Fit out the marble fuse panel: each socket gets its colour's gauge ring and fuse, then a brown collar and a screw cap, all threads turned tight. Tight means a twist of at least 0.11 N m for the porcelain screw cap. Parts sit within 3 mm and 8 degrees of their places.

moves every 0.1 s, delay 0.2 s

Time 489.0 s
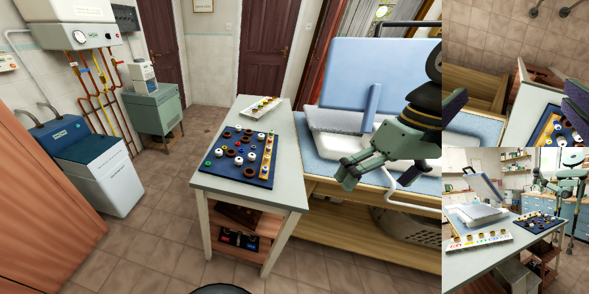C538 R579572301500600500400500501120e577553220

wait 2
B501501499
B501503497
B502505496
B503507495
B504508494
B504509493
B504511491
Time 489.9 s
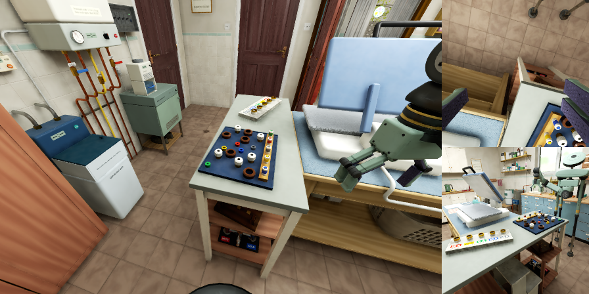C538 R579572301500600500400500501120e577553220

B505513490
B506514489
B507515488
B508517486
B508518485
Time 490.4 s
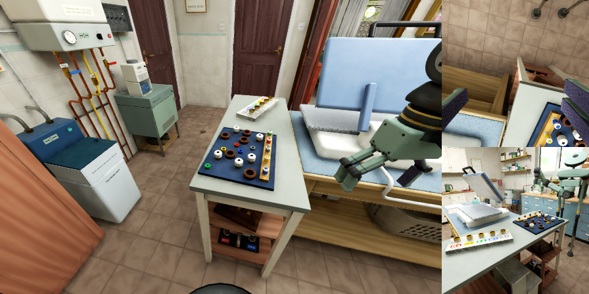C538 R579572301500600500400500501120e577553220

B509520484
B510522483
B510523481
B511524480
B511526479
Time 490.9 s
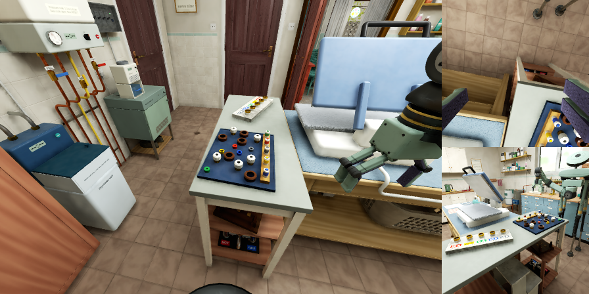C538 R579572301500600500400500501120e576553220

B512527479
B513528478
B513529477
B514530476
B514532474
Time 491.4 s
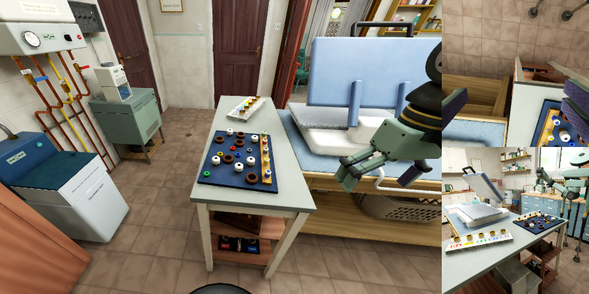C538 R579572301500600500400500501120e576553220

B515533473
B515534473
B517535472
B517536471
B517536470
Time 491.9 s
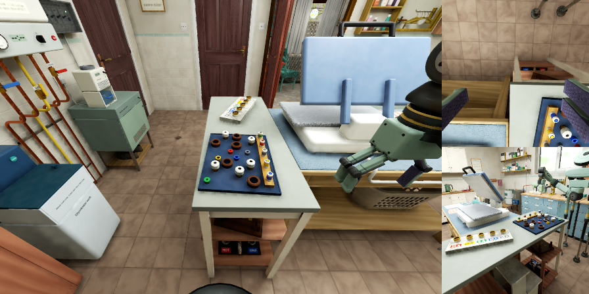C538 R578572301500600500400500501120e576553221

B517538469
B518540468
B519540468
B519540467
B519541466
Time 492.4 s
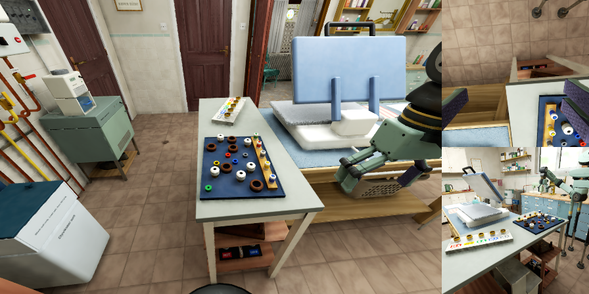C538 R579572301500600500400500501120e576553220

B519542466
B520543466
B520543465
B521545464
B521545463
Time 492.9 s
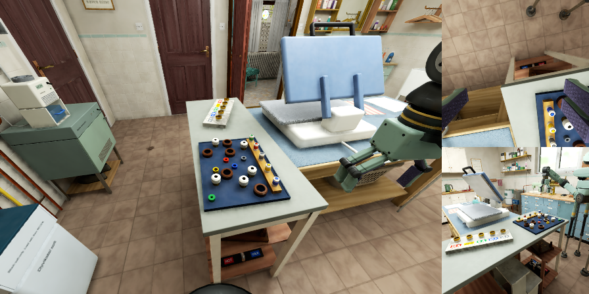C538 R579572301500600500400500501120e575553220

B521546463
B522546462
B522547462
B522546462
B522547462
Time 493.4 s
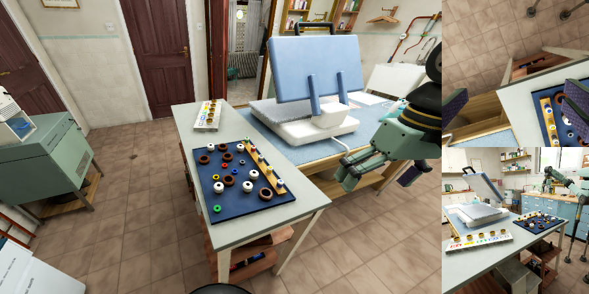C538 R579572301500600500400500501120e575553220

B523548461
B522547462
B522548461
B522547462
B522548462
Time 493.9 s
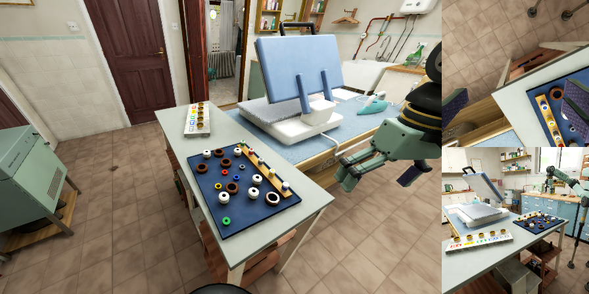C538 R579572301500600500400500501120e575553220

B522548461
B522548461
B523547461
B523548461
B523547462
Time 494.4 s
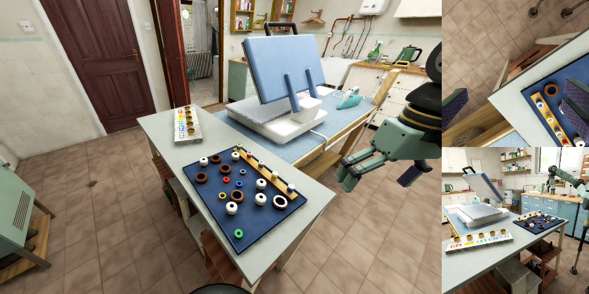C538 R579572301500600500400500501120e577553221

B522548462
B522547462
B521546462
B522546462
B522546463
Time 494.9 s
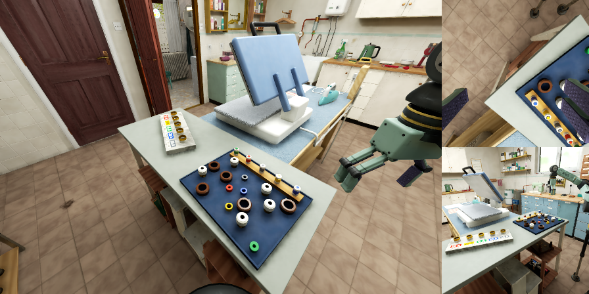C538 R579572301500600500400500501120e577553220

B521546463
B521546463
B521544464
B521544464
B520543465
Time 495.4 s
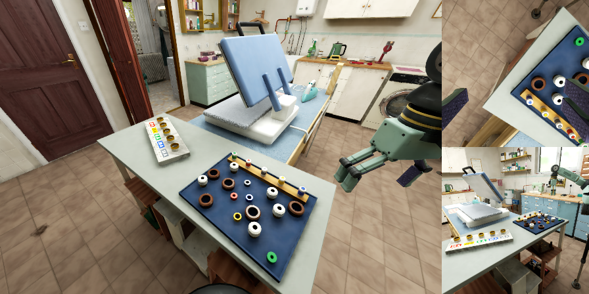C538 R578572301500600500400500501120e575553221

B519543466
B520543466
B520542466
B519540467
B518539468
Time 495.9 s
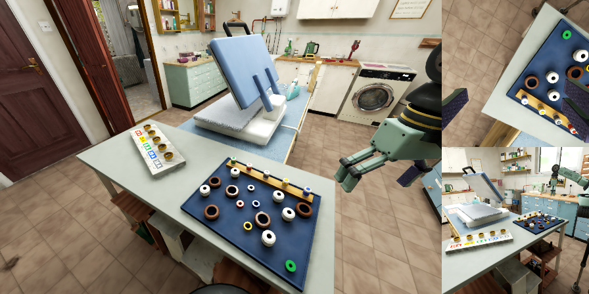C538 R579572301500600500400500501120e576553220

B517538469
B517538469
B517537470
B516535472
B516535472
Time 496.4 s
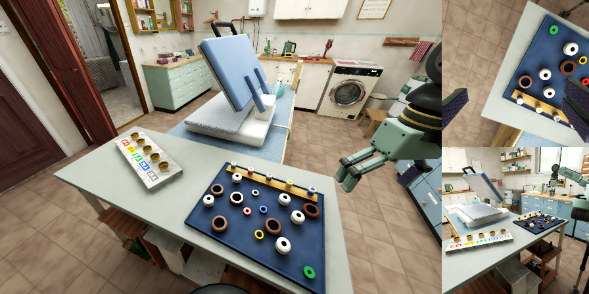C538 R579572301500600500400500501120e576553220

B516534473
B515532474
B514531475
B513530476
B513529477
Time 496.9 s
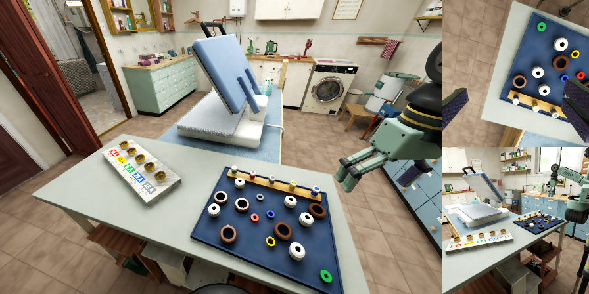C538 R579572301500600500400500501120e576553220

B513528477
B512526479
B511525480
B510523481
B510522482
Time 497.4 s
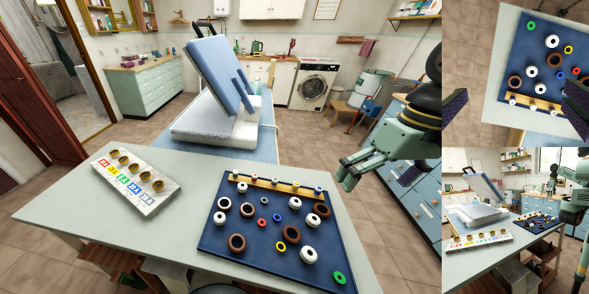C538 R579572301500600500400500501120e576553220

B509520484
B509519485
B508518486
B507516487
B506515488
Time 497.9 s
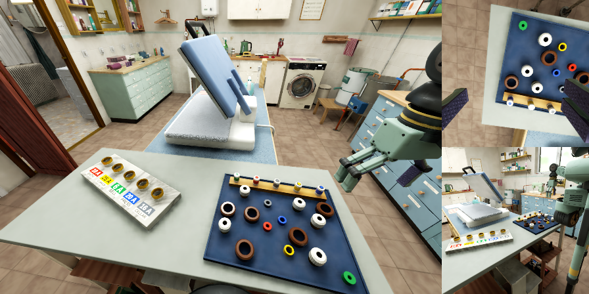C538 R579572301500600500400500501120e577553220

B506514489
B505512490
B504510492
B504508493
B503507494
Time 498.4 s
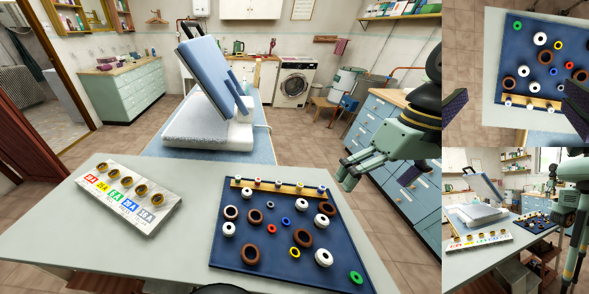C538 R579572301500600500400500501120e577553220

B503506495
B502504497
B501503498
hold
hold
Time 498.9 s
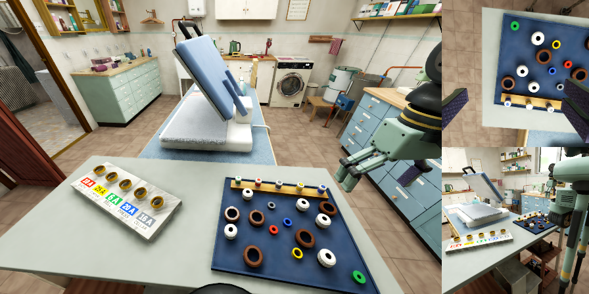C538 R579572301500600500400500501120e577553220

hold
hold
B499503498
B496509494
B493517488
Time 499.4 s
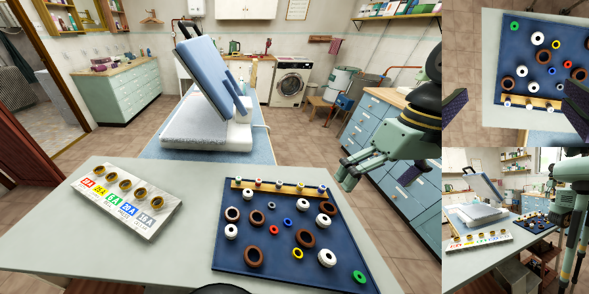C538 R578572301500600500400500501120e577553220

B490526482
B487533477
B485537474
B484539473
B485538474
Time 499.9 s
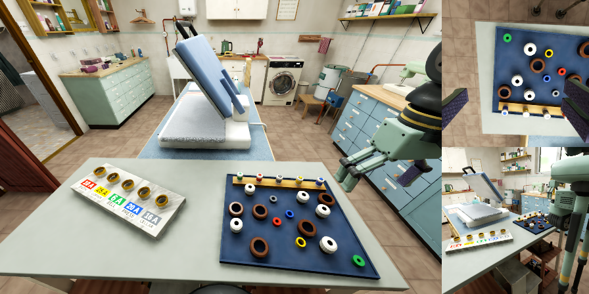C538 R579572301500600500400500501120e579553222

B486536475
B488530479
B491522484
B494514489
B498506495
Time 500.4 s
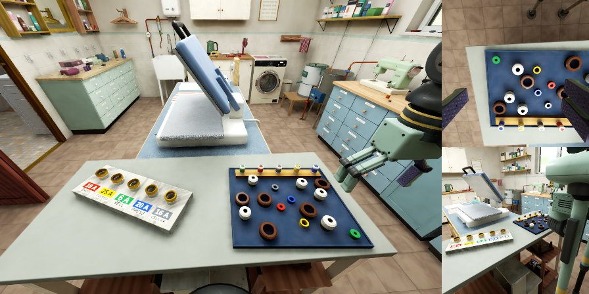C538 R579572301500600500400500501120e578553221

hold
hold
hold
hold
hold
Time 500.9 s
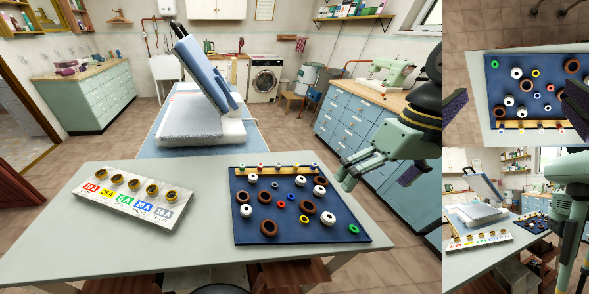C538 R579572301500600500400500501120e577553220

R494500509500500500460e497491504
R486500519500500500460e497487513
R478500531500500500460e499486525
R472500540500500500460e503494538
R469500544500500500460e503498546
R468502545500500500460e502501549
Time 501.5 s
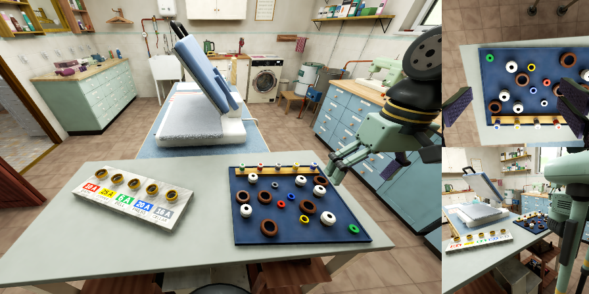C538 R572572310500600500400500501104e577548230

R469505544501500500460
R470510542501500500460
R472520539501500500467
R476531534e497507530
R482541527e501513521
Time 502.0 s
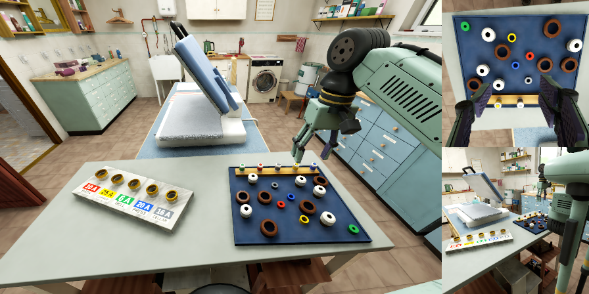C538 R555576335500600500400500501053e577548254

R487546519e504518515
R492547512e506521508
R495543506e506520503
R498533502e505516500
R499523501e504511499
